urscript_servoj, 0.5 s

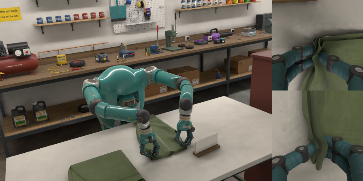R joints 107 38 -70 52 91 -86 -53, 662 -107 18, 1 12 -99, 0 99 12, 4, tips 0 -10 141, 12 11 144, -12 12 144. L joints 110 39 -76 54 -85 81 -54, 663 97 17, 4 -13 -99, -5 -99 12, 4, tips 0 9 141, 12 -12 144, -12 -12 144. Torso joints 387. Base. Camera 1673 -610 781, -86 38 -33, 43 90 -8
servoj([1.8759, 0.6670, -1.2131, 0.9144, 1.5843, -1.4951, -0.9224]) # right
rq_move(247) # right
set_thumb([0.000, -0.010, 0.141]) # right
set_index([0.012, 0.011, 0.144]) # right
set_middle([-0.012, 0.012, 0.144]) # right
servoj([1.9159, 0.6783, -1.3194, 0.9403, -1.4804, 1.4194, -0.9500]) # left
rq_move(247) # left
set_thumb([0.000, 0.009, 0.141]) # left
set_index([0.012, -0.012, 0.144]) # left
set_middle([-0.012, -0.012, 0.144]) # left
set_torso([0.387])
set_base([0.000, 0.000, 0.0000])

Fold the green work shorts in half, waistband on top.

servoj([1.8686, 0.6697, -1.2055, 0.9244, 1.5853, -1.4802, -0.9182]) # right
rq_move(255) # right
set_thumb([0.000, 0.000, 0.138]) # right
set_index([0.012, 0.003, 0.142]) # right
set_middle([-0.012, 0.003, 0.142]) # right
servoj([1.9101, 0.6795, -1.3127, 0.9441, -1.4765, 1.4073, -0.9503]) # left
rq_move(255) # left
set_thumb([0.000, 0.000, 0.139]) # left
set_index([0.012, -0.004, 0.142]) # left
set_middle([-0.012, -0.004, 0.142]) # left
set_base([0.000, 0.000, 0.0001])
